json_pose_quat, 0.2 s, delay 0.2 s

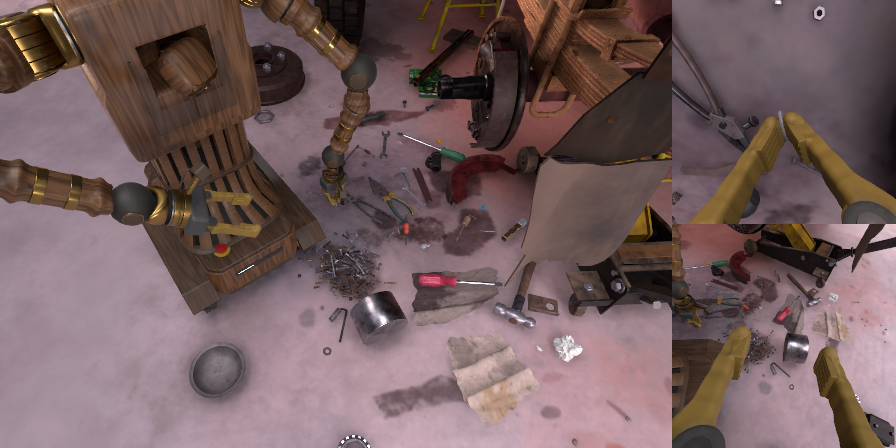R 421 -39 544, 22 82 -53, 96 -29 -5, 64. L 154 354 64, 0 0 -100, 0 -100 0, 2. Camera 948 -193 1190, -50 35 -80, 58 81 -1
{"right": {"position": [0.421, -0.039, 0.544], "rotation": [0.307, -0.708, -0.511, -0.377], "gripper": 0.064}, "left": {"position": [0.154, 0.354, 0.064], "rotation": [0.001, -1.000, -0.001, -0.001], "gripper": 0.002}}

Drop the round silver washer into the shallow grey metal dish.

{"right": {"position": [0.422, -0.040, 0.544]}, "left": {"position": [0.161, 0.356, 0.110], "rotation": [0.001, -1.000, -0.001, -0.002], "gripper": 0.000}}
